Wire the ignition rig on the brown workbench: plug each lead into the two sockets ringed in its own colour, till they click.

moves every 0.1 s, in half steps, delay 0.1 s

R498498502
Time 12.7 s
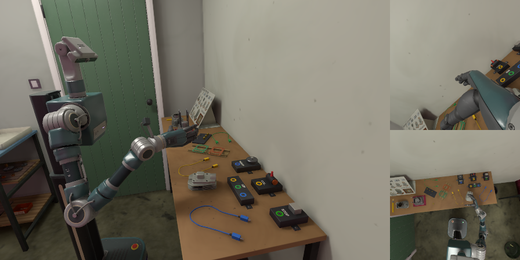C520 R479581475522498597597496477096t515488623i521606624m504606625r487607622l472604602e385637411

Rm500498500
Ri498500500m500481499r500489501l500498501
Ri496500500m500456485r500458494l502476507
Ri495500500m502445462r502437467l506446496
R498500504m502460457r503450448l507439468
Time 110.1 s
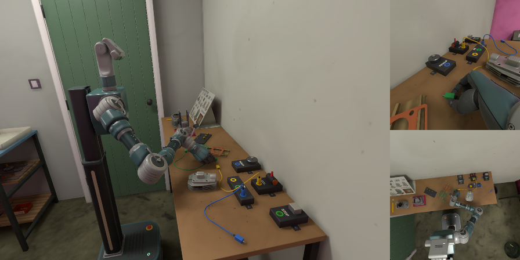C520 R514640511557574534551500414003t515534624i516559626m507544569r490540561l479540555e449609438

R507458483484482521500i501493497m500500497r500501498l500501498e520452478
R512460475482480523500m500500497
R515466465480478520500
R515476459478478520500r499501499l500501499
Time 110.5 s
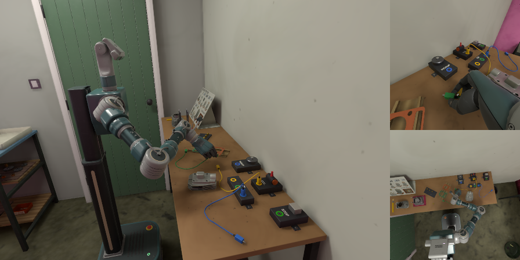C520 R516632506540586532563499422003t516534624i516559625m507544565r491541558l479541553e452599433

R516482457478478520500
R518484457478478518500
R518486457478480518500
R516488457477480516500
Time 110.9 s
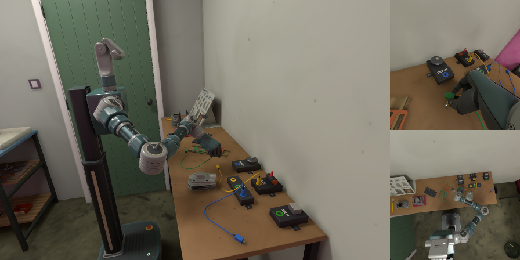C520 R520629496522595522575498434003t516534624i516559625m507544565r490541558l478541552e452592428

R516490457475480516500
R516490455475480514500e501468486
R516490457475478514500
R516492457473478512500
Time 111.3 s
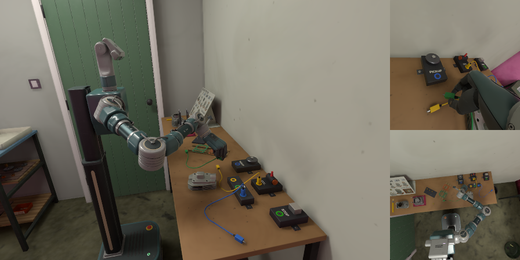C520 R523627486509599506585496447003t516534624i516559625m507544565r490541558l478541552e452585425

R516494457473480512500
R516494457473480510500
R516492457471480508500
R514492457471480508500
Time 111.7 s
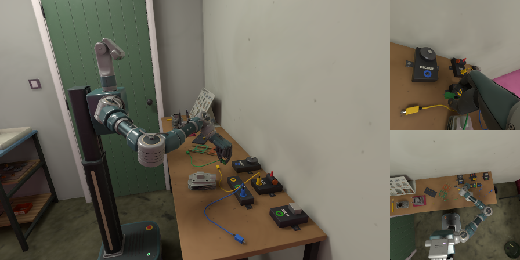C520 R527626475501599486592494462003t516534624i516559625m507544565r490541558l478541552e452582424

R514494457471480508500
R514494457471480506500
R514494457470480504500
R514494457470480502500
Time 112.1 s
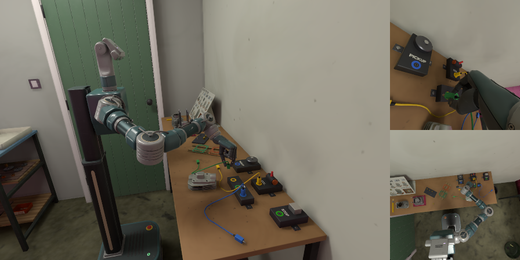C520 R530624464499594465597493478003t516534624i516559625m507544565r490541558l478541552e452580423

R512496457470480502500
R512496455470480502500
R512498457470480500500e487486485
R510500457472480498500
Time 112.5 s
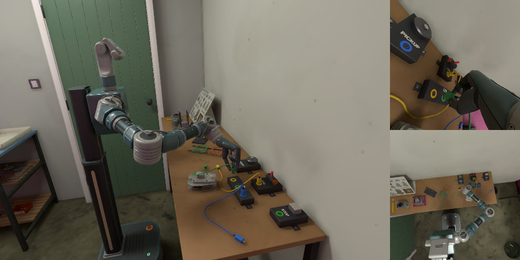C520 R534623453505583444599491495003t516534624i516559625m507544565r490541558l478541552e449578420

R509508467476482498500
R504518478480486498500
R501520490484490497500
R498518500490494497500
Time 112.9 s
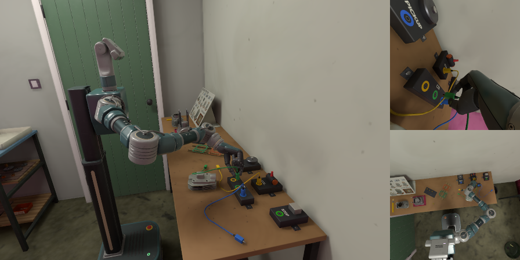C520 R536626446513572432599490509003t516534624i516559625m507544565r490541558l478541552e447578418

R496514504
R498508502
R498504500
R498500502
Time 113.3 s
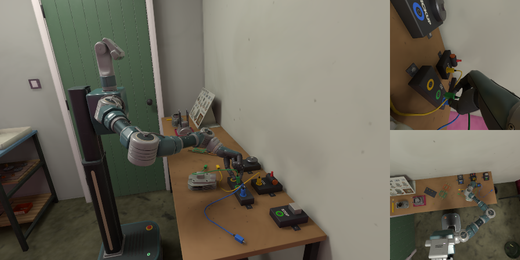C520 R536628446515570430599490511003t516534624i516559625m507544565r490541558l478541552e447579418

hold
hold
R498502502498500502500
R498508504496500504500
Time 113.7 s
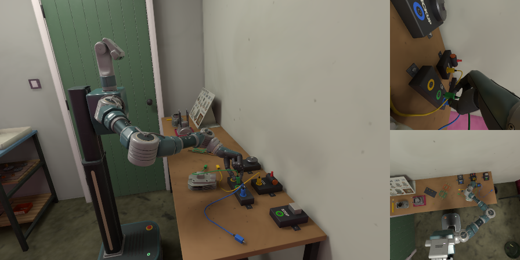C520 R536629446515570430599490511003t516534624i516559625m507544565r490541558l478541552e447579419

R498512504
R496512502
R494512500
R494512500
